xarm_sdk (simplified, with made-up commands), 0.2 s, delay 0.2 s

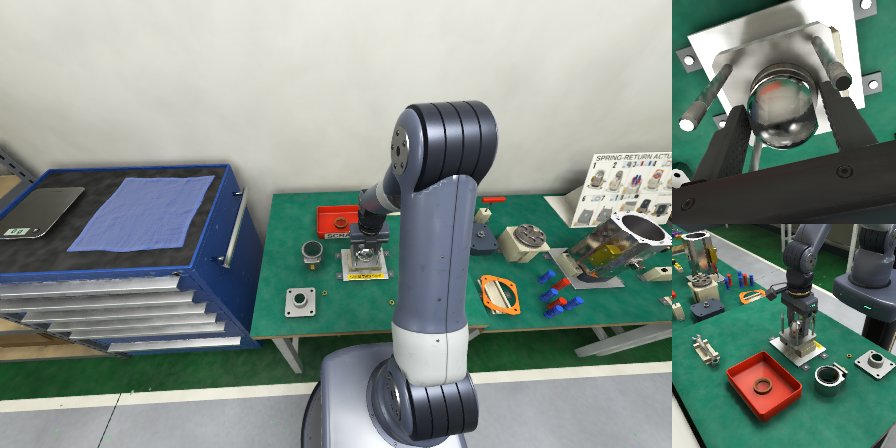R 457 30 87, 0 0 -100, 0 -100 0, 56. Base. Head -3 50. Camera 18 150 753, 64 -3 -77, -5 -100 0
arm.set_servo_cartesian([457.1, 30.3, 86.7, 180.0, -0.1, 0.0])
arm.set_gripper_position(431)
base.move(0.0, 0.0, 0.0)
head.move(-3.0, 50.0)

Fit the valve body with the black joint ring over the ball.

arm.set_servo_cartesian([459.2, 39.3, 153.7, 180.1, -0.2, 0.0])
base.move(-0.2, 0.1, 0.0)
head.move(-2.9, 49.9)
